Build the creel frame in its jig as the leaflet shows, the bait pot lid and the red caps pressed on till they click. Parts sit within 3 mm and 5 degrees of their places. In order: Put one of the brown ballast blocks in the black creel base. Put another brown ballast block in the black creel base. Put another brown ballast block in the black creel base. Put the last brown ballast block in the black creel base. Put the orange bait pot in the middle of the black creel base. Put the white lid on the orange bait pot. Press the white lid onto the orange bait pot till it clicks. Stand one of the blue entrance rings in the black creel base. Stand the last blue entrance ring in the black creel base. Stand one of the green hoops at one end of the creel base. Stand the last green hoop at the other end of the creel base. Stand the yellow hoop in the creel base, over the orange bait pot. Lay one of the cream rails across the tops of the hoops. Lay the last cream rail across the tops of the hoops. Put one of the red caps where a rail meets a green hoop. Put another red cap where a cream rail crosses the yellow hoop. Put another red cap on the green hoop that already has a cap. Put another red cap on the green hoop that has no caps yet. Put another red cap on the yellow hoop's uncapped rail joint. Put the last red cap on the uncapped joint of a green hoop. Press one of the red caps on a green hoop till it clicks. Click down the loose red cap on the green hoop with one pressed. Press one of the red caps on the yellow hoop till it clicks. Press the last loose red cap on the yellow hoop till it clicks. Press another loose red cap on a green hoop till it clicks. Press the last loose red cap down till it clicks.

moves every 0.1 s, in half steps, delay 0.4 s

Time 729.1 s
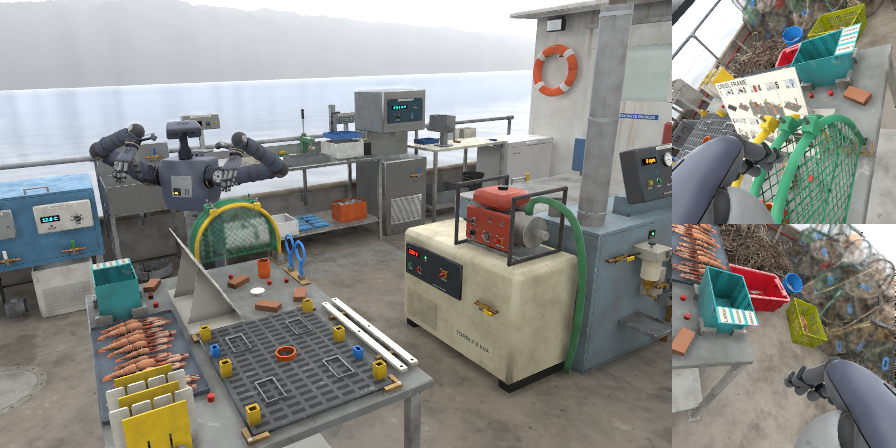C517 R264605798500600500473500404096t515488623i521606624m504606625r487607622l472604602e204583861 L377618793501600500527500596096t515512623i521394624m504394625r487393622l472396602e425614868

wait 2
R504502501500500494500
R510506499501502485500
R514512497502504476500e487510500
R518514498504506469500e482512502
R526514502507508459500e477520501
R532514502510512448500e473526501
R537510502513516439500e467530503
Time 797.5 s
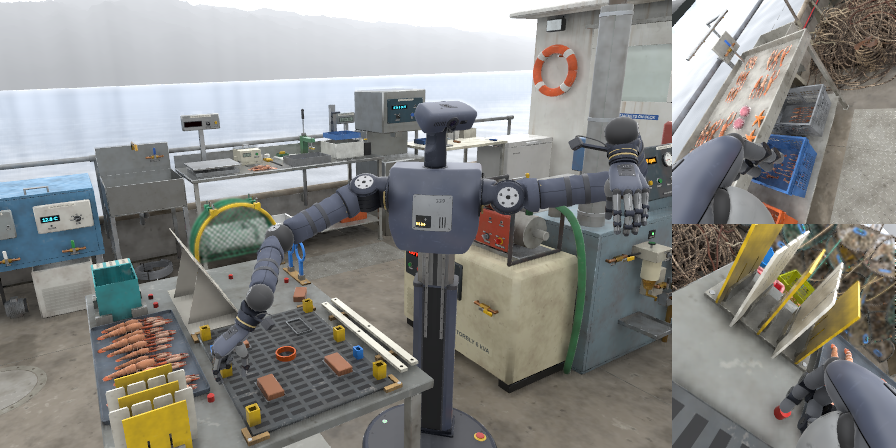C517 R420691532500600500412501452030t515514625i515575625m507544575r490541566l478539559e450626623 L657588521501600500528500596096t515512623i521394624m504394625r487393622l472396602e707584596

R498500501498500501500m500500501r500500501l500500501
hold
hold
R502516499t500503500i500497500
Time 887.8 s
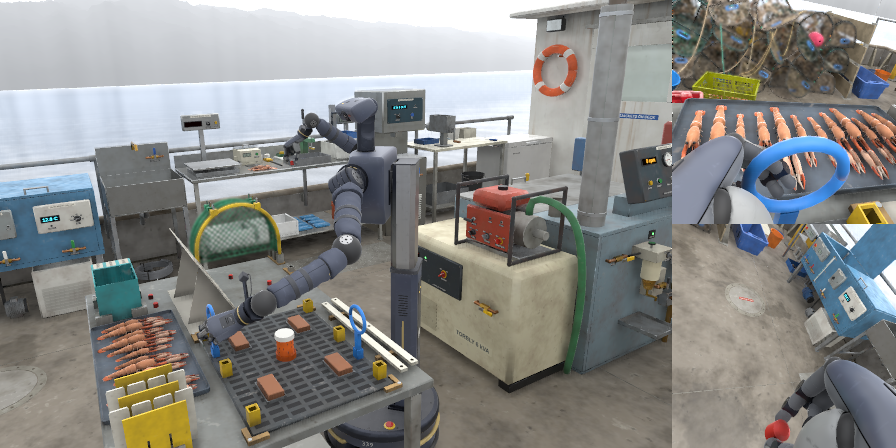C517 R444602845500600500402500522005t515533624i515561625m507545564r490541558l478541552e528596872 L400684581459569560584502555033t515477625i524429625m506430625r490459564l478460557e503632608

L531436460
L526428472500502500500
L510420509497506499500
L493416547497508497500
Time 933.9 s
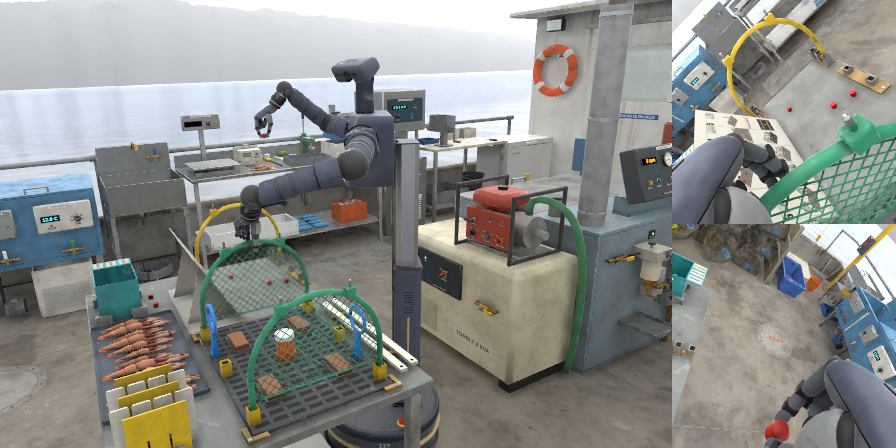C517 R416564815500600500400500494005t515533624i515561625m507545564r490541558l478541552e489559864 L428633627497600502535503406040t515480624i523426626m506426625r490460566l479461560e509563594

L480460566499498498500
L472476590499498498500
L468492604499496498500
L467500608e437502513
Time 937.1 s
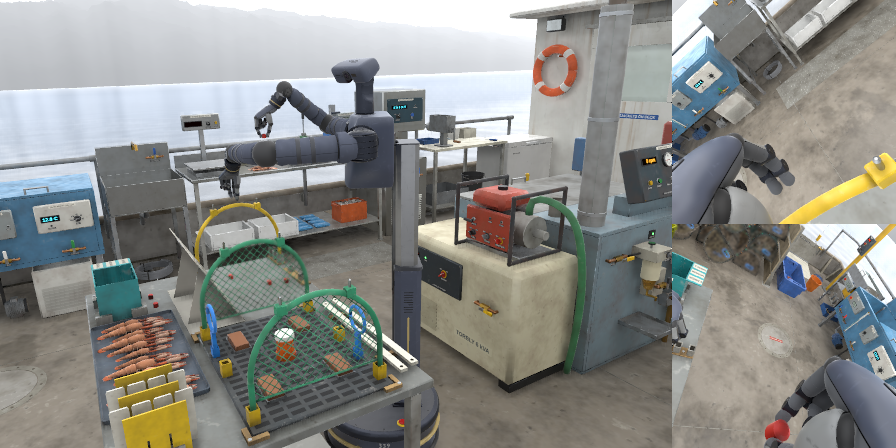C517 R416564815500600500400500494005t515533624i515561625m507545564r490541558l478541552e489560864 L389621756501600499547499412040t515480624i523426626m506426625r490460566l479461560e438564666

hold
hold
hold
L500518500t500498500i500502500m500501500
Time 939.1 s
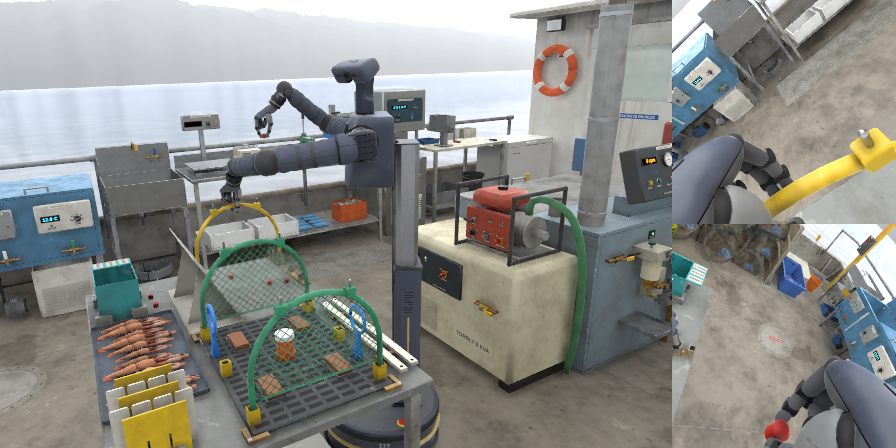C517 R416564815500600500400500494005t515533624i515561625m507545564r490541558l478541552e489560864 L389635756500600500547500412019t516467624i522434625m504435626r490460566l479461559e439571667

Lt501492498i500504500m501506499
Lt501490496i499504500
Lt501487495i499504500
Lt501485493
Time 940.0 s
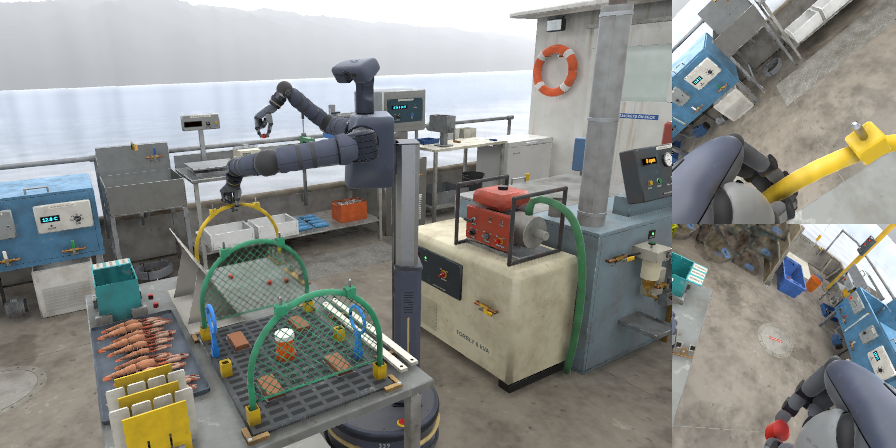C517 R417564815500600500400500494005t515533624i515561625m507545564r490541558l478541552e489560864 L389635755500600500548500412000t518449621i521438627m504445625r490460566l479461559e439572666

L500442506e499466496
L503440503e499468496
L504438499e500468494
L501428497e498460494
L499414498e501454496
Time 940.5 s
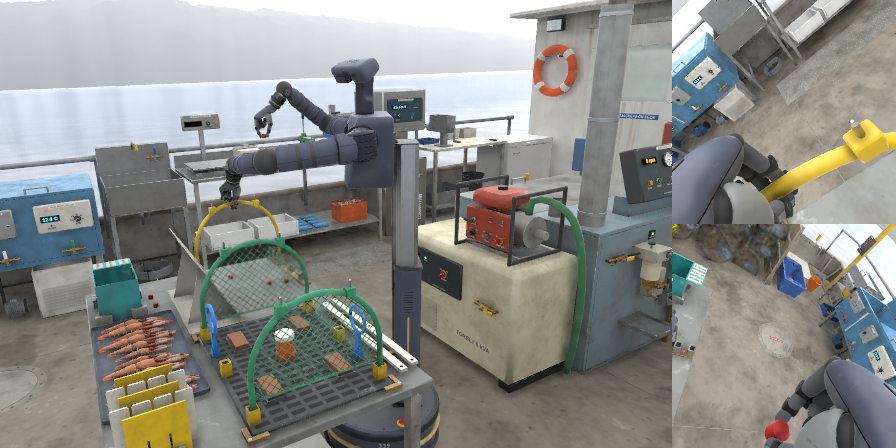C517 R416564815500600500400500494005t515533624i515561625m507545564r490541558l478541552e489559864 L388631755500600500548500412000t517446619i522435628m504445625r490460566l479461559e438569666

L498402501e502450499
L501392502e503450501
L503394501e504452505
L502392499e505450509
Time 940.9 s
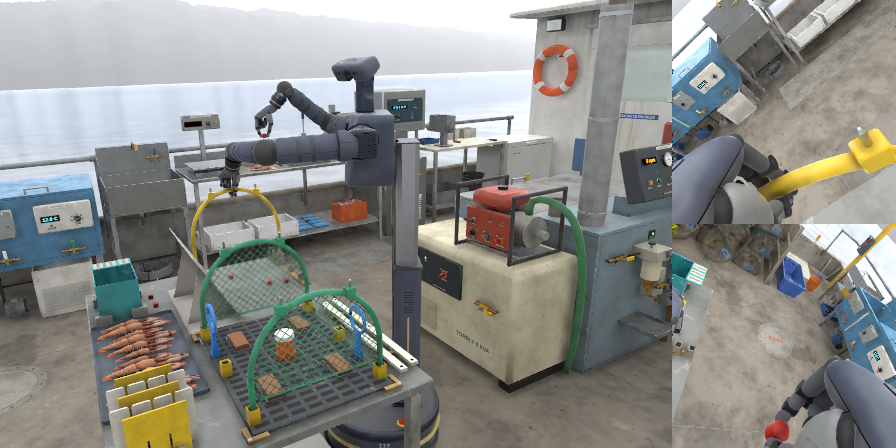C517 R417564815500600500400500494005t515533624i515561625m507545564r490541558l478541552e490559864 L389617756499600500547500412000t517446618i522435628m504445626r490460566l479461559e438561665

L502392499e506450513
L502392499e509448514
L500394500e512446517
L500400500e512452521
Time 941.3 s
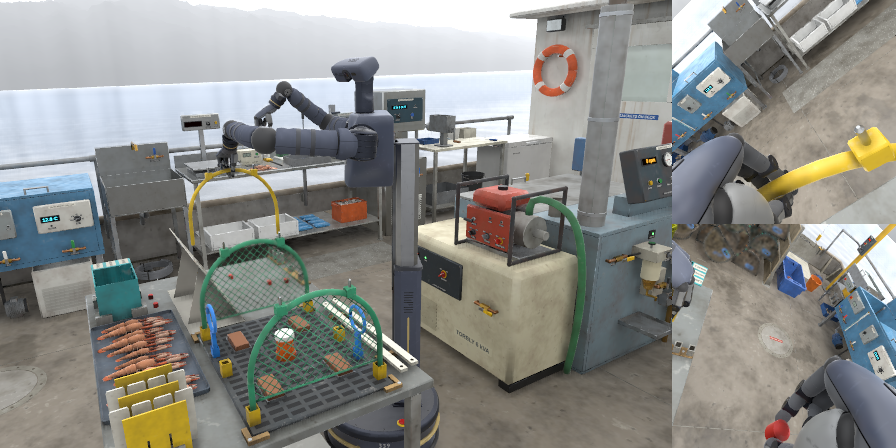C517 R416564815500600500400500494005t515533624i515561625m507545564r490541558l478541552e490559864 L389595756500600500548500412000t517446618i522435628m504445626r490460566l479461559e439551665

L503410501500502500500e510458524
L502428499
L500450500
L499476498
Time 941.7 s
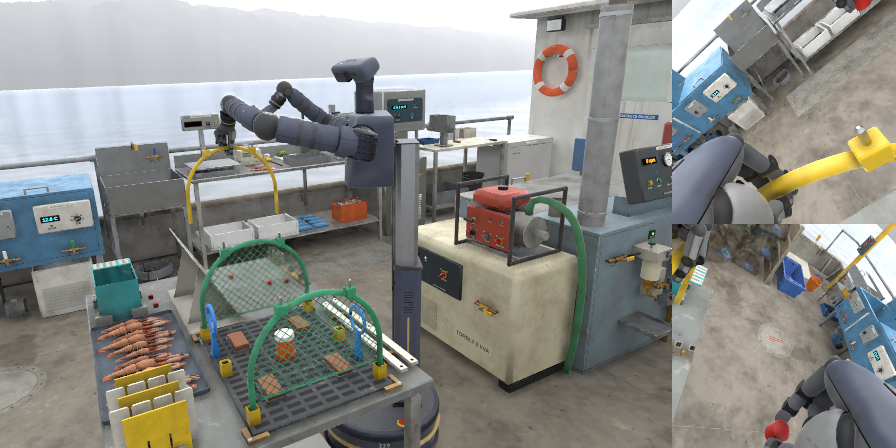C517 R416564815500600500400500494005t515533624i515561625m507545564r490541558l478541552e489559864 L389572756500600500548500412000t517446618i522435628m504445626r490460566l479461559e441539668

hold
hold
hold
hold
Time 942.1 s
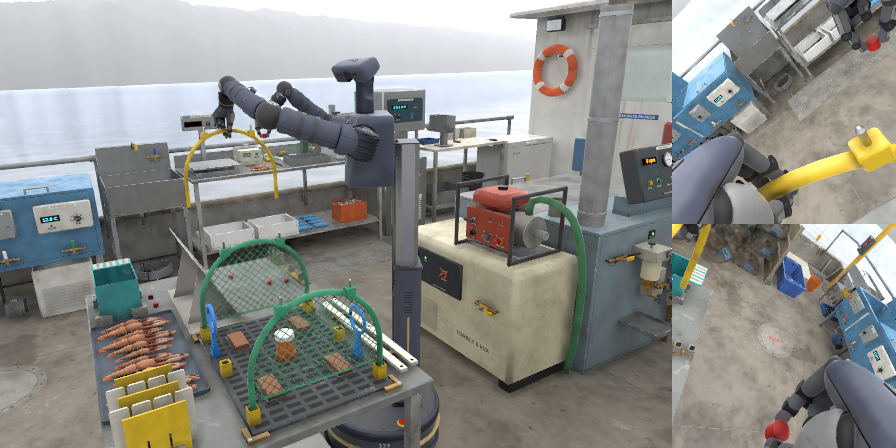C517 R417564815500600500400500494005t515533624i515561625m507545564r490541558l478541552e490559864 L389556756500600500547500412000t517446618i522435628m504445626r490460566l479461559e442532672

hold
L502498499
hold
hold
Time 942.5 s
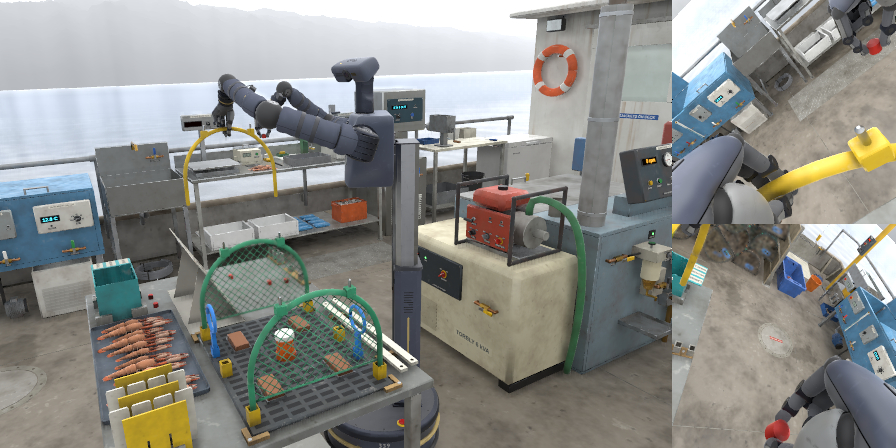C517 R416564815500600500400500494005t515533624i515561625m507545564r490541558l478541552e490559864 L389555756500600500547500412000t517446618i522435628m504445626r490460566l479461559e443532673

B496500496
B485500483
B471501465
R516494505 B458502448
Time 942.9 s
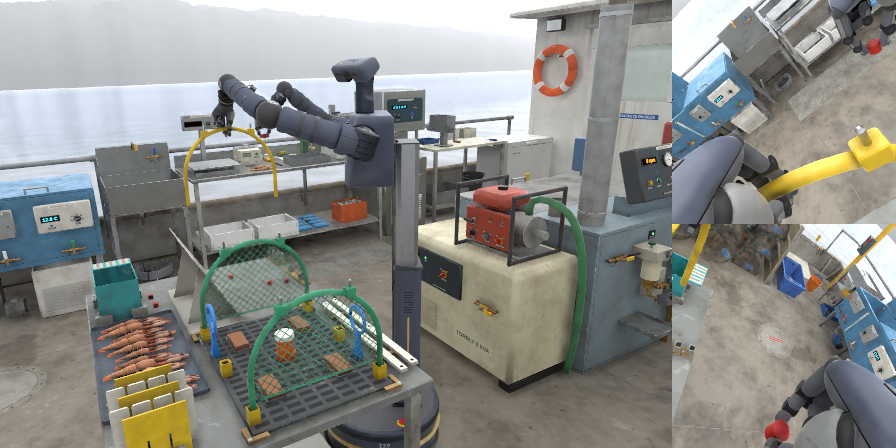C517 R416564815500600500400500494005t515533624i515561625m507545564r490541558l478541552e490559864 L389555756500600500547500412000t517446618i522435628m504445626r490460566l479461559e443532673

R529492509t500506498r500501499 L529488509 B449503439
L534488507 B445503437
B448503440
R513494489 B455502449
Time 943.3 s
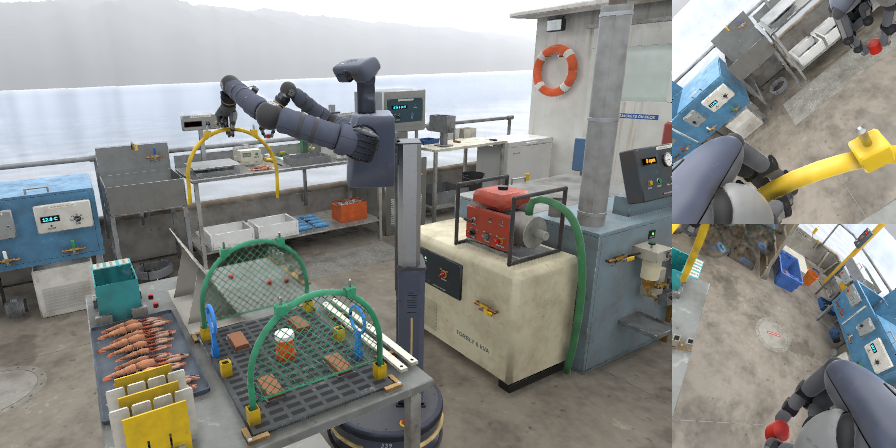C517 R424565820501600501400501499005t515533624i515561625m507545564r490541558l478541552e502559866 L393556762501600500543500410000t517446618i522435628m504445626r490460566l479461559e446532677

B468501464
R463510491 L461514492 B483500482
R455512498 L454516497t500502502 B492500500
Lt500501502m499502499 B487500519
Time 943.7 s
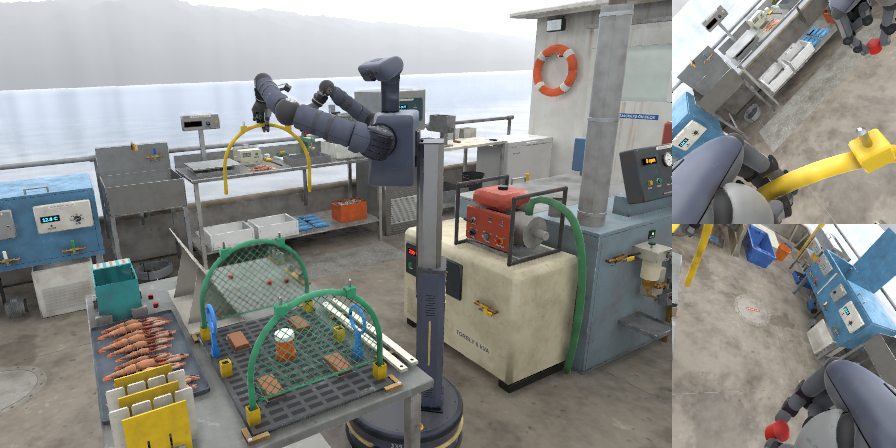C517 R470564839500600500402500518005t515533624i515561625m507545564r490542557l478541552e552559868 L429555788499600499525500403000t517445617i522435628m504445626r490460566l479461559e460531692

R496502501 Lt501500501m499503499 B473499536
R524490490 L526486491t502499501m499501499 B459498550
B450498560
R555482475 L557480470t502496499m501499500 B446497565
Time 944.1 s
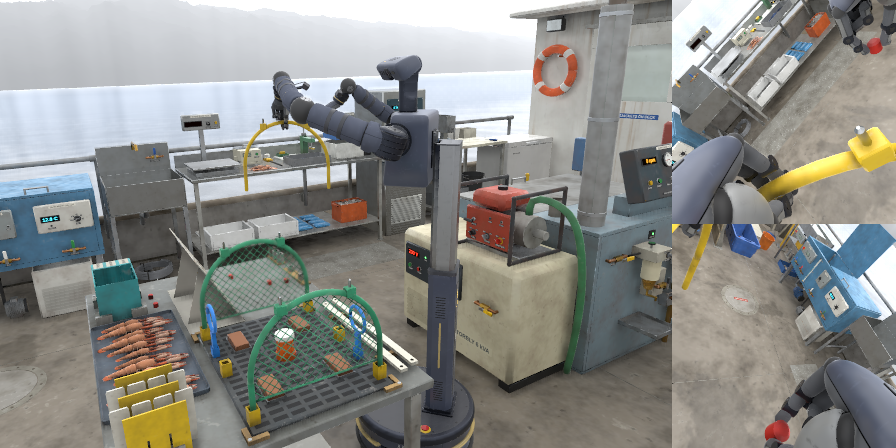C517 R486564841500600500403500525005t515533624i515561625m507545564r490542557l478541552e570559865 L442555792499600500518500402000t517446618i522435628m504445626r490460566l479461559e467532697

B446497566
L563488493499504504500 B450498560
L566502520 B458499549
B470499536
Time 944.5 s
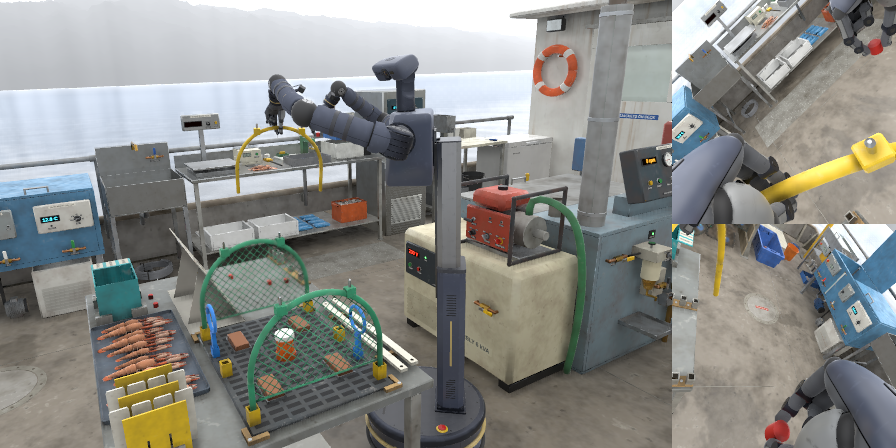C517 R478566829502600499401502513005t515533624i515561625m507545564r490542557l478541552e569559860 L439557776502600499530499405000t516451621i522439628m503447625r490460566l479461559e488530674

R458512521 L468516530 B484500520
R424530513 L419534515 B500500509
R417536503 B514500512
L426528487 B526501524
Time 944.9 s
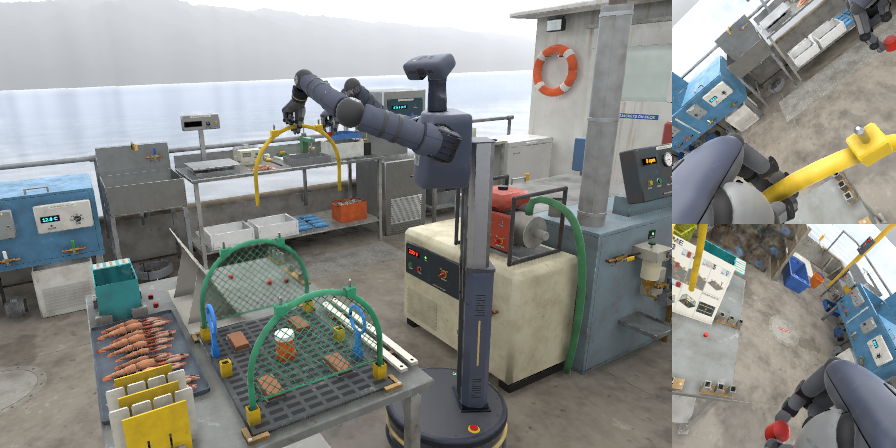C517 R495563797499600502400499493005t515533624i515561625m507545564r490542557l478541552e567558852 L467553736498600501549502413000t517450622i522439628m504446625r490460566l479461559e519530652

R476504485 B536501537
L515486482 B544502547
R540482493 B551503556
Li500504499 B555503562
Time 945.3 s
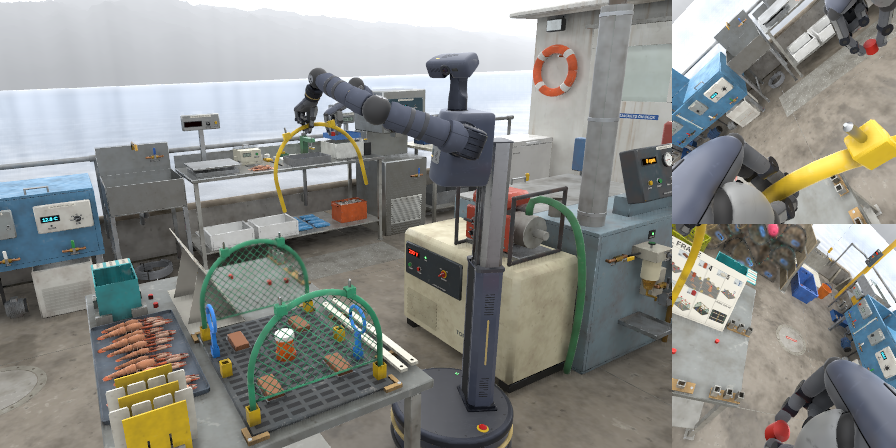C517 R491564795499600500401499488005t515533624i515561625m507545564r490542557l478541552e556559846 L468554735499600499552500415000t517450621i522439628m504445625r490460566l479461559e523533654

L510494499 B558503564
R482508498 Lt501496498 B560504566
B559504566
B554503559
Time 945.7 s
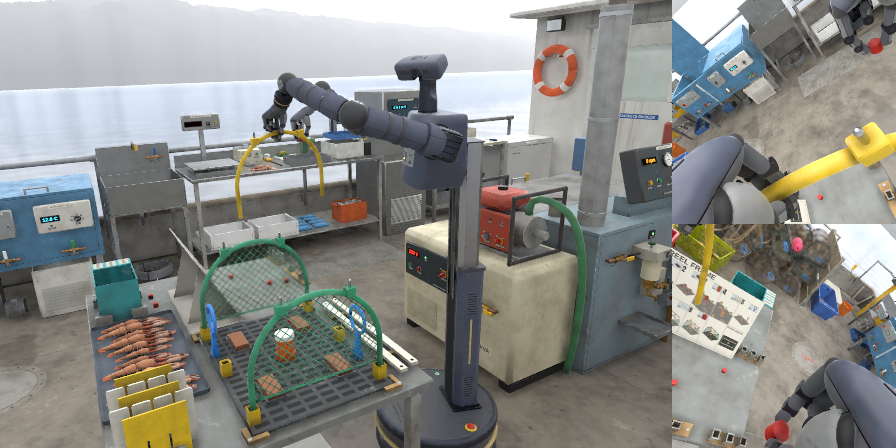C517 R458565772500600500404500473005t515533624i515561625m507545564r490542557l478541552e521559835 L444556708500600500565500424000t517450621i522439628m504445625r490460566l479461559e515532638

B547502551
B539502542
B528501532
R528490520 L530488519 B516501518
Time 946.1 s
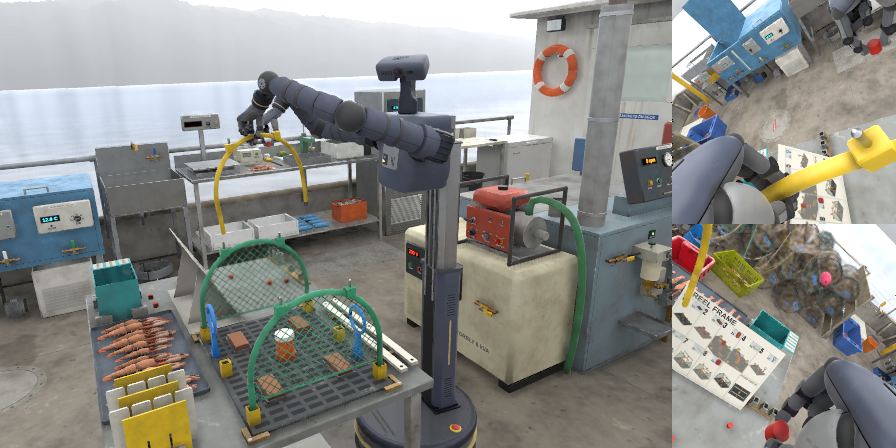C517 R425565737500600500411500455005t515533624i515561625m507545564r490542557l478541552e474559810 L424555672500600499579500438000t518450621i522440627m504445625r490460566l479461559e508532616

hold
R519496525 L519492525
hold
hold
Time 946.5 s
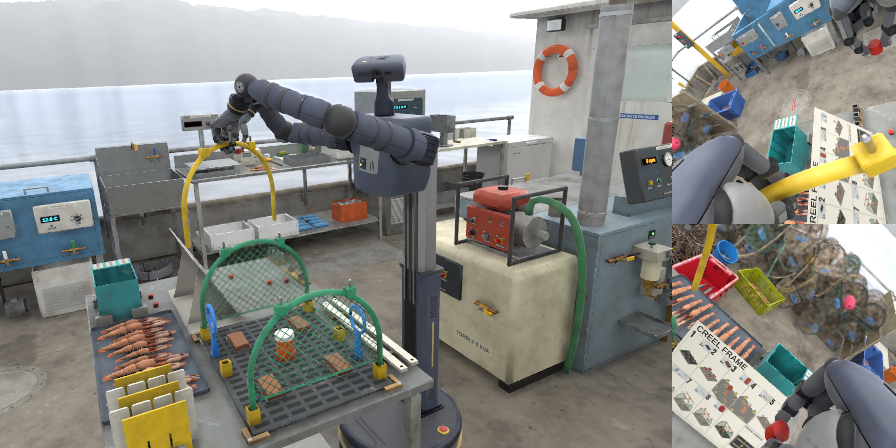C517 R406565706501600501418501443005t515533624i515561625m507545564r490542557l478541552e446559790 L413556641501600501586500449000t518450621i522440627m504445625r490460566l479461559e506531600

hold
Li500504499
hold
hold
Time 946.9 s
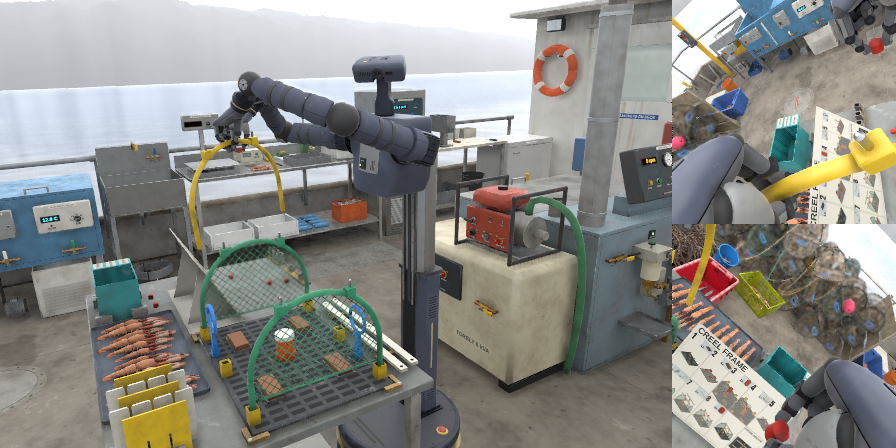C517 R409564710500600500418500443005t515533624i515561625m507545564r490542557l478541552e445559789 L416554645499600499586500450000t518450621i522440627m504445625r490460566l479461559e505531599

hold
L520488516
R513494506 L517494500498502501500 B500500500
L512506468500508500500
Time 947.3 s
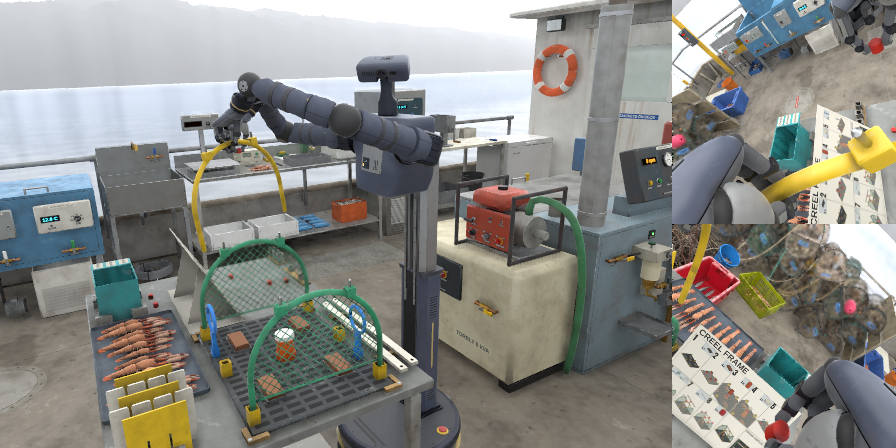C517 R406565706500600501418501442005t515533624i515561625m507545564r490542557l478541552e443559787 L414556641500600500587500450000t518450621i522440627m504445625r490460566l479461559e504532600

L516518442502518499500
L528524423502526499500
L544522417500530500500
L557520419498532501500e539530447
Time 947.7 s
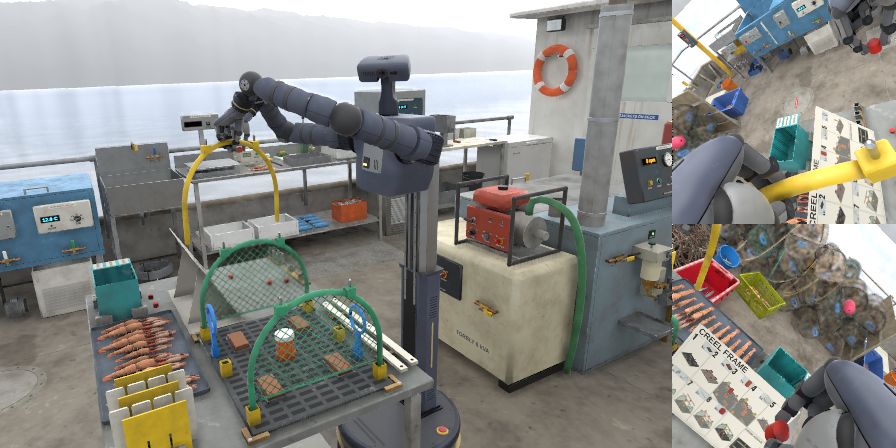C517 R408564708500600500418500443005t515533624i515561625m507545564r490542557l478541552e443559787 L416554643500600499586500449000t518450621i522440627m504445625r490460566l479461559e504532600

L563520424500530500500e542526450
L562524422500528500500e545528451
L557528419500526500500e544532455
L557534419500522500500e546530457
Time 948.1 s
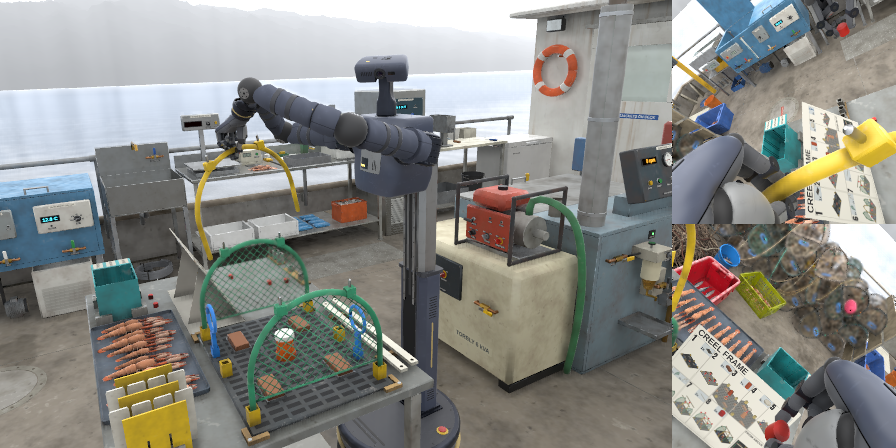C517 R406565706500600500418500442005t515533624i515561625m507545564r490542557l478541552e443559787 L421560627500600500576500436000t518450621i522440627m504445625r490460566l479461559e510538589

Rt501507499 L559540425499518498500e554530460
L559546431500514500500e553532463
L553558438500512500500e548538469
L542568443500510500500e542542475
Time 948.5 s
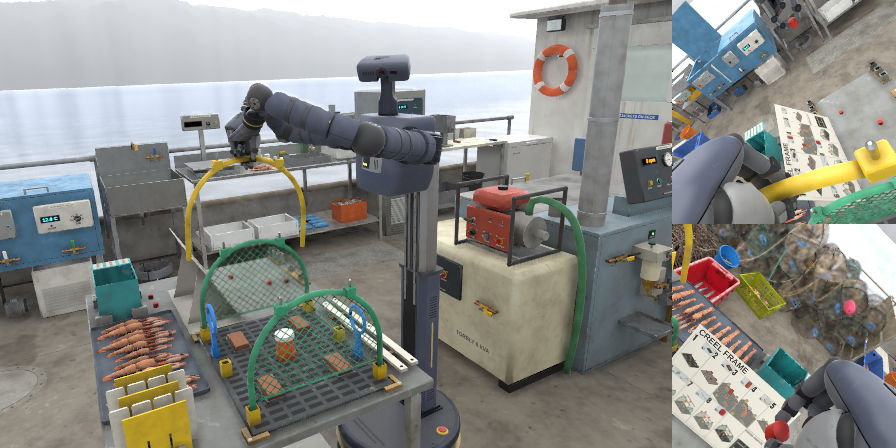C517 R407564707500600500418500443005t515533624i515561625m507545564r490542557l478541552e443559787 L435565611499600499561500421000t518450621i522440627m504445625r490460566l479461559e520545579

L532580447e539542478
L526586451499502498500e532540483
L522590454499502498500e532536487
L522590454
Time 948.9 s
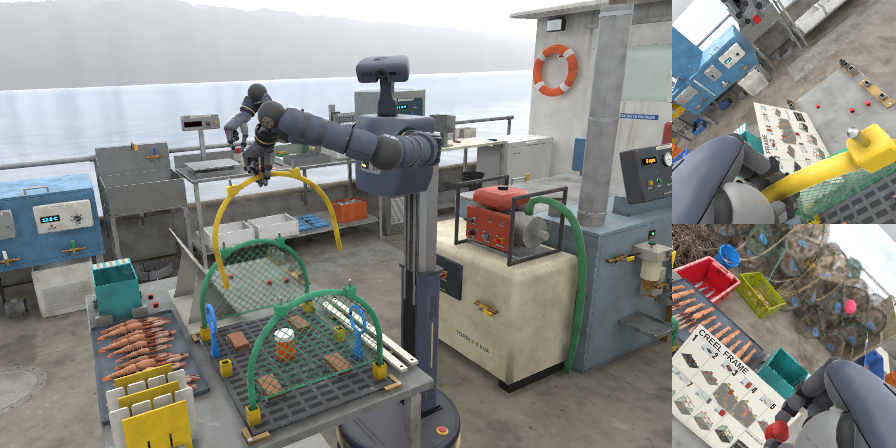C517 R407564707500600500418500442005t515533625i515561625m507545564r490542557l478541552e443560787 L447575595498600499551500414000t518450621i522440627m504445625r490460566l479461559e531552570

L522586459500502500500
L517586471
L509578482
L504560492
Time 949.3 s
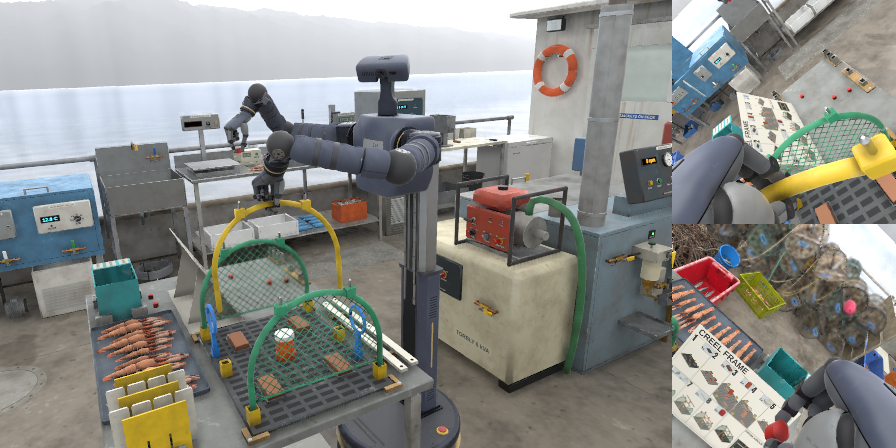C517 R407565707500600500418500443005t515533625i515561625m507545564r490542557l478541552e443559787 L453594584499600499548500412000t518450621i522440627m504445625r490460566l479461559e539561566

L500540500
L500518500
hold
hold
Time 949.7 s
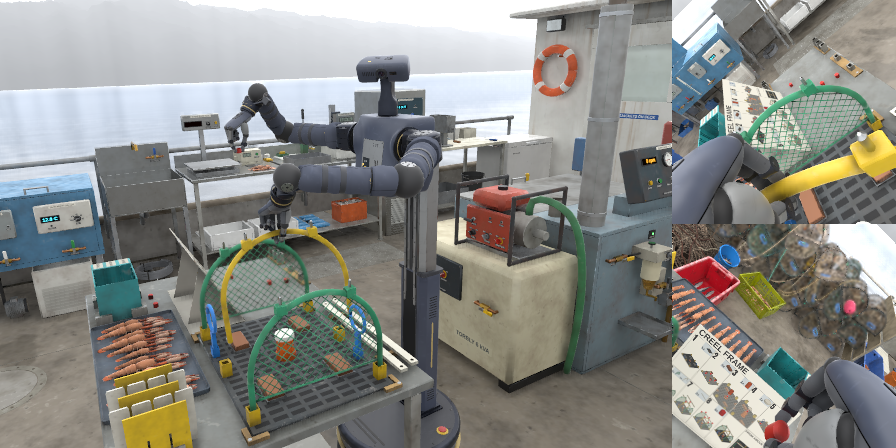C517 R407564707500600500418500442005t515533625i515561625m507545564r490542557l478541552e443559787 L457613577499600499548500412000t518450621i522440627m504445625r490460566l479461559e543570566

hold
L499502503501496502500
L496508501499490503500
L496510501499488503500
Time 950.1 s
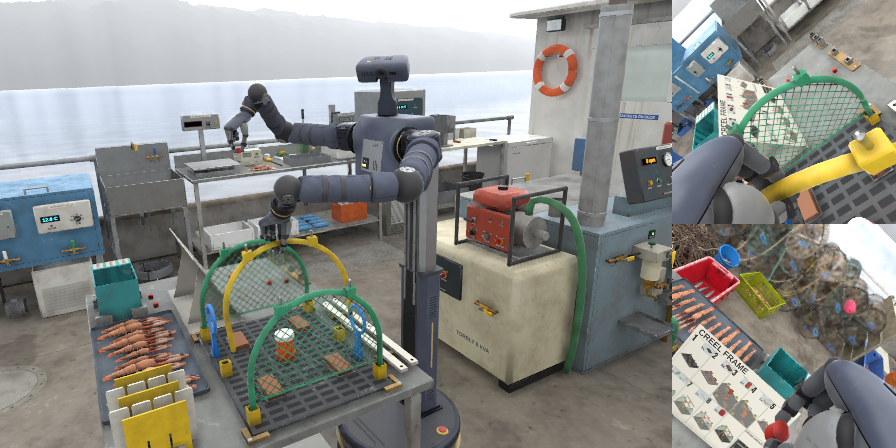C517 R407565707500600500418500442005t515533625i515561625m507545564r490542557l478541552e443559787 L457618577499600499548500412000t518450621i522440627m504445625r490460566l479461559e543572566

L497508503499488503500
L499508503499488504500e515496495
L498508501498488505500
L496506501497490503500
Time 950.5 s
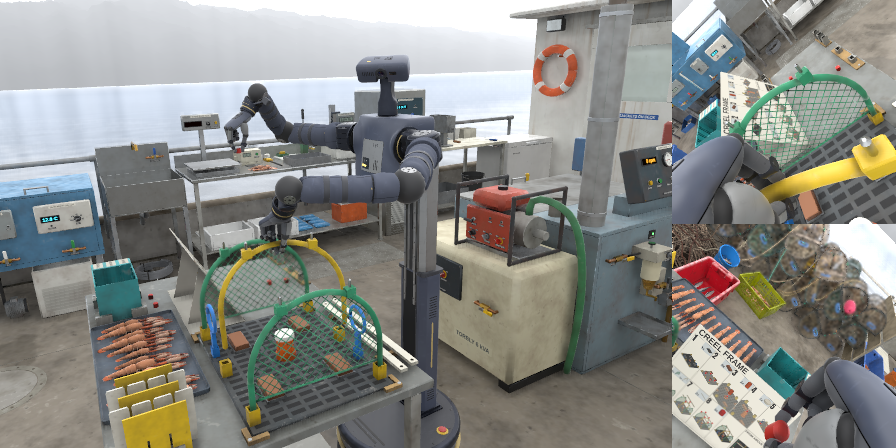C517 R407564707500600500418500442005t515533625i515561625m507545564r490542557l478541552e443559787 L456619577498600499551500414000t518450621i522440627m504445625r490460566l479461559e544573565

L497508503499490503500
hold
hold
hold
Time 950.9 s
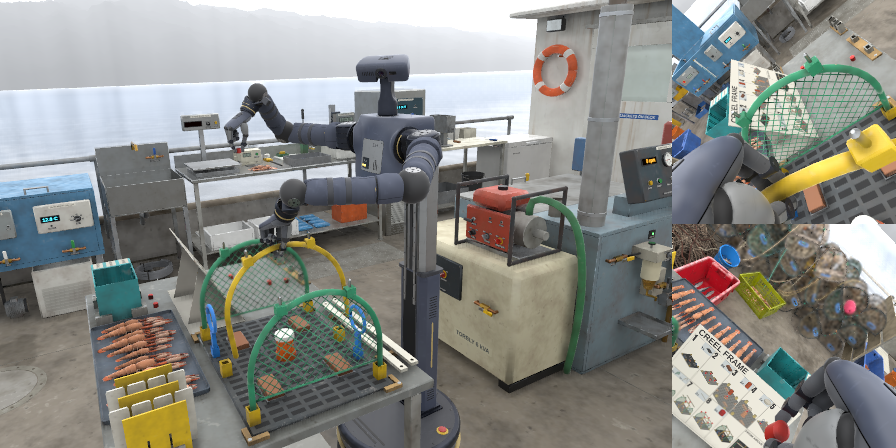C517 R407564707500600500418500442005t515533625i515561625m507545564r490542557l478541552e443559787 L456621577496600498557500418000t518450621i522440627m504445625r490460566l479461559e547573565

L502488499
L501482497498500501500
L502490495498500505500
L504502494496500508500
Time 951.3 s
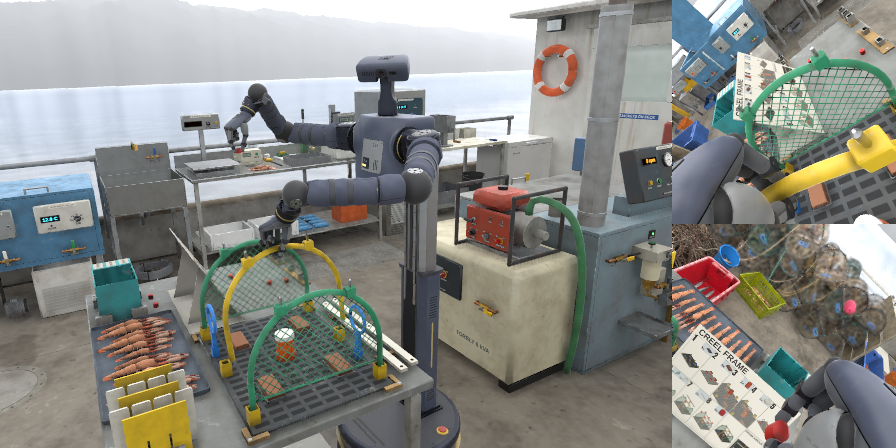C517 R407565707500600500418500442005t515533625i515561625m507545564r490542557l478541552e443559787 L455622577495600496562500421000t518450621i522440627m504445625r490460566l479461559e548573564

L504510494496500508500
L502510495496500508500
hold
L502500499
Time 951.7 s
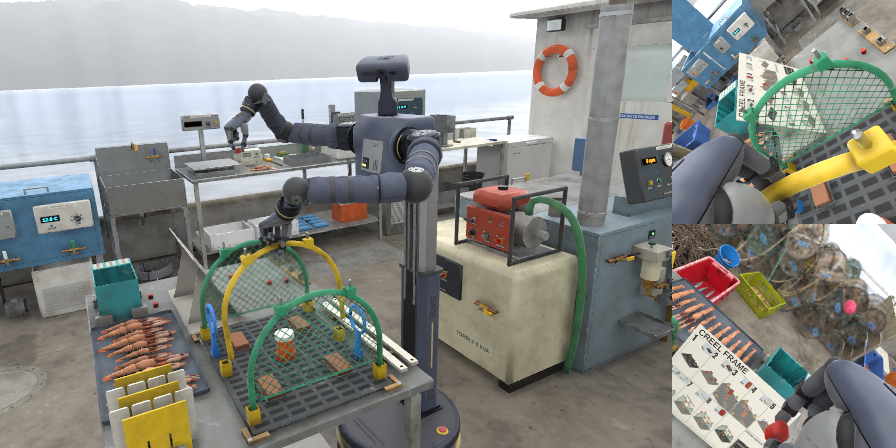C517 R407564707500600500418500442005t515533625i515561625m507545564r490542557l478541552e443559787 L455620577493600495562501421000t518450621i522440627m504445625r490460566l479461559e549572564

hold
hold
hold
L498508501500502500500
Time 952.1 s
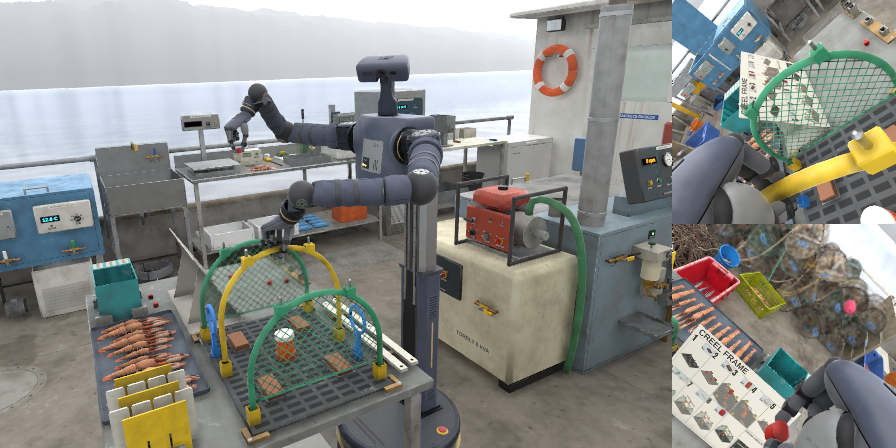C517 R407564707500600500418500442005t515533625i515561625m507545564r490542557l478541552e443559787 L456622575488599493562502421000t518450621i522440627m504445625r490460566l479461559e552574564

L494516500
L496520499
L497518499
L500510500
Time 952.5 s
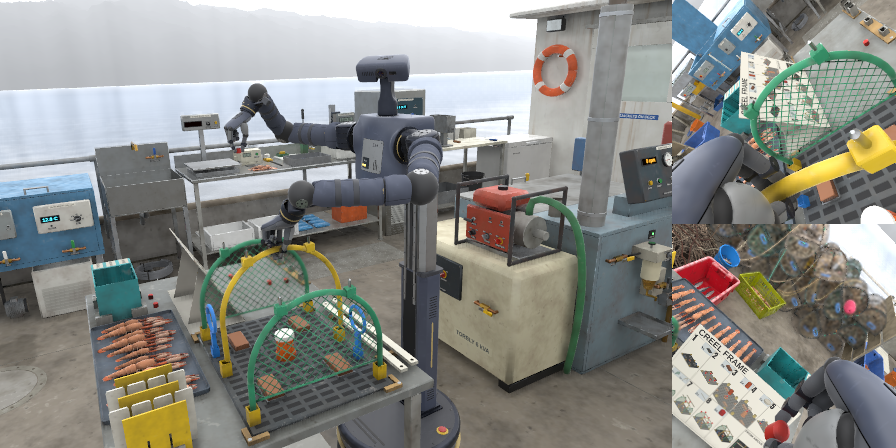C517 R407564707500600500418500442005t515533625i515561625m507545564r490542557l478541552e443559787 L456622575488599493562502421000t518450621i522440627m504445625r490460566l479461559e552574564

hold
hold
hold
hold
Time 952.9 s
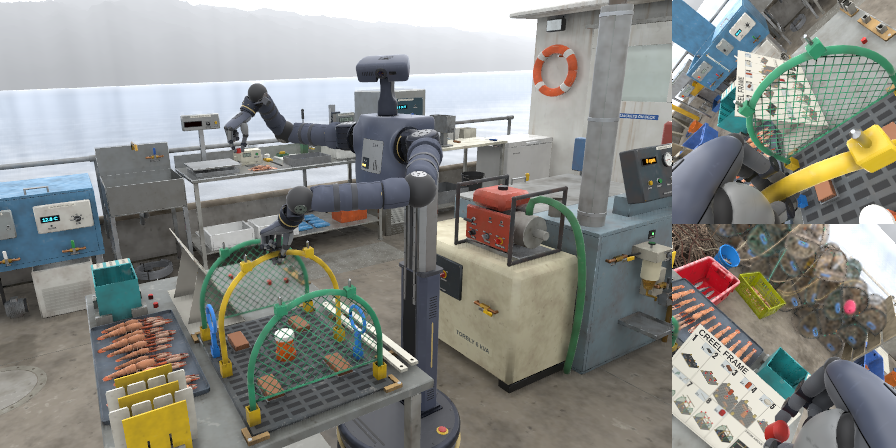C517 R407565707500600500418500442005t515533625i515561625m507545564r490542557l478541552e443559787 L455626575488599493561502421000t518450621i522440627m504445625r490460566l479461559e551575564

hold
hold
hold
L503516501
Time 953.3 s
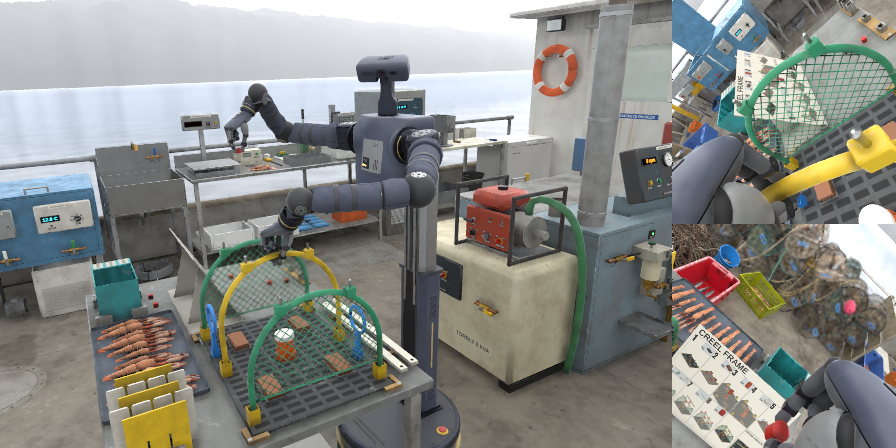C517 R407564707500600500418500442005t515533625i515561625m507545564r490542557l478541552e443559787 L455627575488599493561502421000t518450621i522440627m504445625r490460566l479461559e551576564

L505532502499500503500
L505538502
L503532501499500503500
L503518501
hold
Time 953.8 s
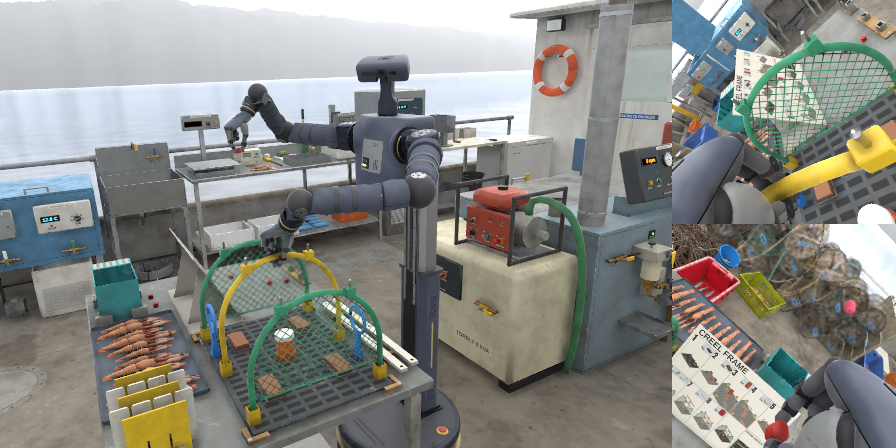C517 R407564707500600500418500442005t515533625i515561625m507545564r490542557l478541552e443559787 L455629575488599493561502421000t518450621i522440627m504445625r490460566l479461559e551576564

hold
Lt501496498
L500500500t501497498i500503499
Lt500499500i500501500
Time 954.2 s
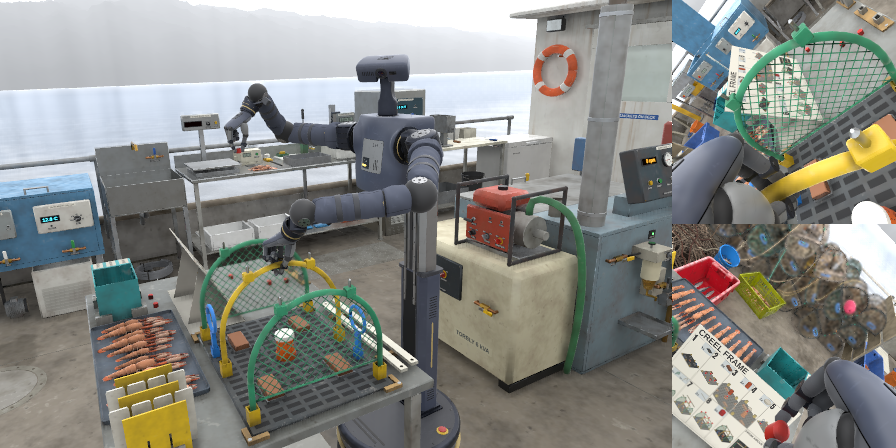C517 R407564707500600500418500442005t515533625i515561625m507545564r490542557l478541552e443559787 L455635575487599492561502421000t518450621i522440627m504445625r490460566l479461559e552579565

Lt500501500i500499500m500499500
Lt500502500i499498500m500497500
Lt500504500i499497500m500496500
Lt500507501i499495499m500494500
Lt499519503i500490499m500487501
Rt500508498 Lt498524503i501487499m501484501
Lt498520502i502491499m502488500
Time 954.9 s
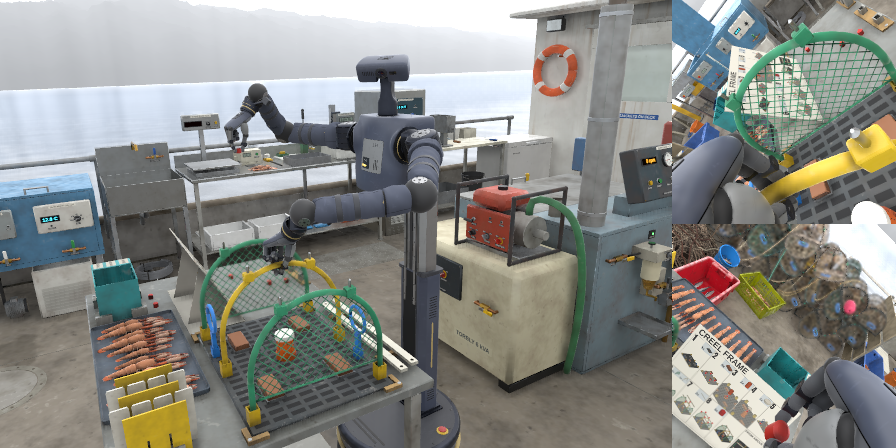C517 R407564707500600500418500442005t515533625i515561625m507545564r490542557l478541552e443559787 L455635576487599492561502421000t518451621i522438627m504444625r490460566l479461559e552579565

Lt499512501
Lt499506500i501500499
hold
hold
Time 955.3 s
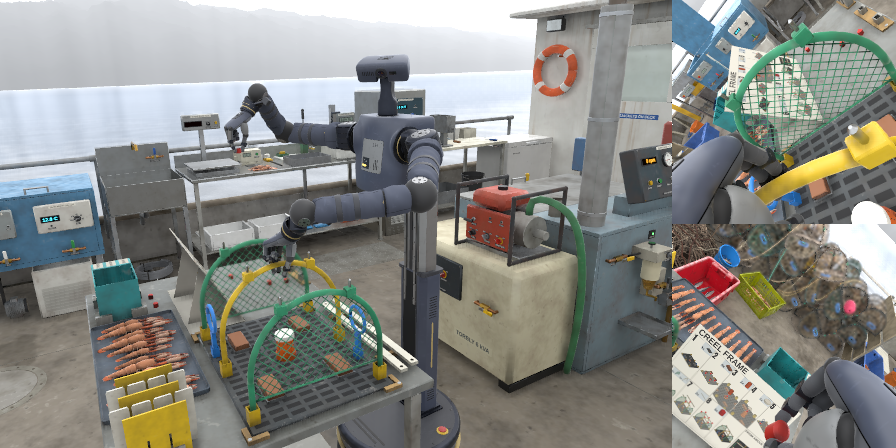C517 R407564707500600500418500442005t515533625i515561625m507545564r490542557l478541552e443559787 L455635576487599492561502421029t516472624i522427626m505429626r490460566l479461559e552579565

hold
hold
hold
hold
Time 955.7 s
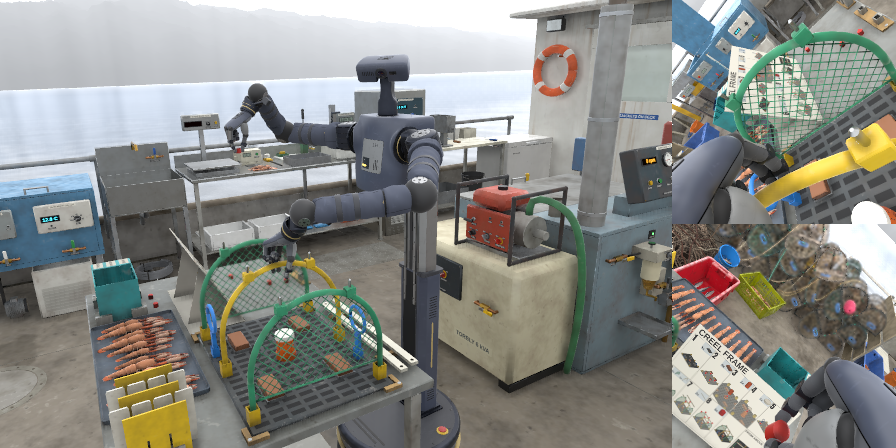C517 R407564707500600500418500442005t515533625i515561625m507545564r490542557l478541552e443559787 L455635576487599492561502421040t515480624i524426625m506426625r490460566l479461559e552579565

hold
hold
hold
hold
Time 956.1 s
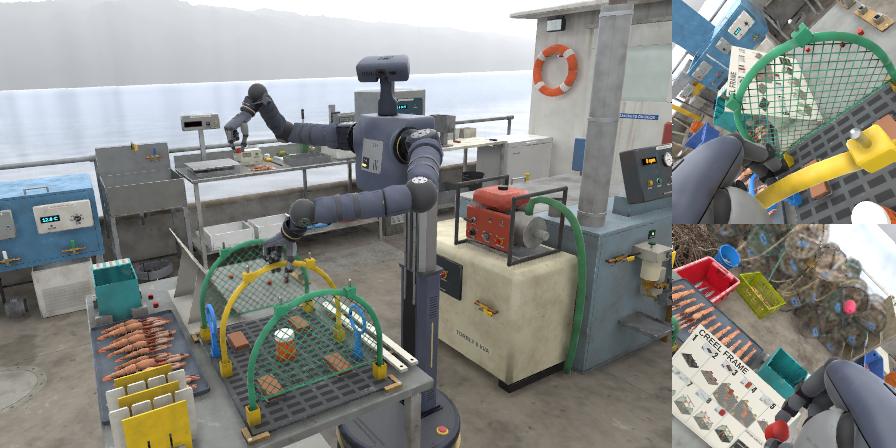C517 R407564707500600500418500442005t515533625i515561625m507545564r490542557l478541552e443559787 L455635576487599492561502421040t515480624i524426625m506426625r490460566l479461559e552579565

hold
L500496500
L500478500
L500458500
L502448499e502472493
L508444499
